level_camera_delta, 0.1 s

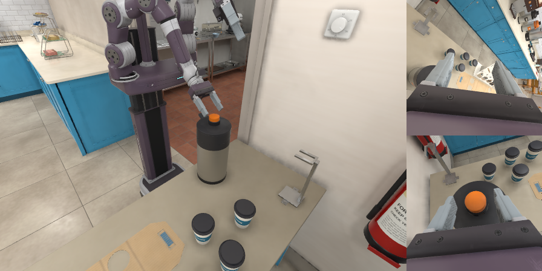R 41 375 713, 50 60 -62, -78 0 -62, 70. L 115 84 738, 34 58 -74, -42 -61 -67, 72. Base. Camera 733, 0 58 82, 100 -1 0

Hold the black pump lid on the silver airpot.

R477473529500500500500 L500500501500500500500 B500500500
